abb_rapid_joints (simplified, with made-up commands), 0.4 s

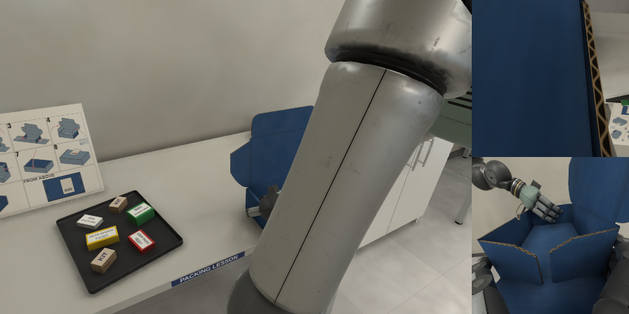R joints 33 30 -77 43 -44 67 89, 426 -103 32, -1 99 -10, 100 1 -4, 126, tips 0 -97 130, 23 92 134, 0 90 135, -23 92 134. L joints -6 29 -57 105 44 -40 -69, 450 123 43, 76 -4 -65, 4 100 -1, 8, tips 0 19 145, 23 -6 145, 0 -6 145, -23 -6 146. Torso joints 868. Base. Camera -91 509 577, 76 -43 -48, -48 -88 2
T_ROB_R: MoveAbsJ [33.1,30.4,-76.9,43.3,-44.0,67.4,89.3], v10, fine, tool0;
T_ROB_R: g_MoveTo 126.1;
T_ROB_R: Set_thumb [0.0,-97.0,130.0];
T_ROB_R: Set_index [23.0,92.0,134.5];
T_ROB_R: Set_middle [0.0,90.5,135.4];
T_ROB_R: Set_ring [-23.0,92.4,134.4];
T_ROB_L: MoveAbsJ [-6.2,28.6,-56.8,105.1,43.6,-39.9,-68.7], v10, fine, tool0;
T_ROB_L: g_MoveTo 8.0;
T_ROB_L: Set_thumb [0.0,19.3,144.7];
T_ROB_L: Set_index [23.0,-6.0,144.7];
T_ROB_L: Set_middle [0.0,-6.3,145.0];
T_ROB_L: Set_ring [-23.0,-6.4,146.4];
Set_torso [868.4];
Set_base [0.0,0.0,0.0];

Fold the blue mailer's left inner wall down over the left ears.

T_ROB_R: MoveAbsJ [33.6,29.6,-78.2,41.7,-44.6,68.7,90.9], v20, fine, tool0;
T_ROB_R: Set_thumb [0.0,-94.7,131.5];
T_ROB_R: Set_index [23.0,94.0,133.5];
T_ROB_R: Set_middle [0.0,93.5,134.3];
T_ROB_R: Set_ring [-23.0,93.1,134.6];
T_ROB_L: MoveAbsJ [-5.9,31.3,-49.4,117.9,31.4,-60.7,-65.1], v150, fine, tool0;
T_ROB_L: g_MoveTo 20.8;
T_ROB_L: Set_thumb [0.0,25.4,144.7];
T_ROB_L: Set_index [23.0,-17.0,144.9];
T_ROB_L: Set_middle [0.0,-17.3,145.2];
T_ROB_L: Set_ring [-23.0,-16.4,145.6];
Set_base [-0.1,0.1,0.0];
